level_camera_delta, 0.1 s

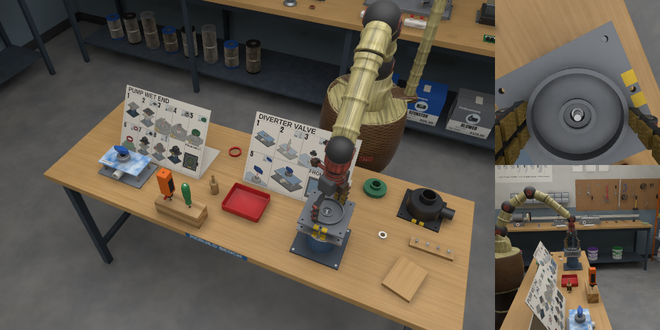R 247 1068 804, 0 100 0, -75 0 -66, 111. Base. Camera 1259, -1 72 69, 100 2 0

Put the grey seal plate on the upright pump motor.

R501505500500500500488
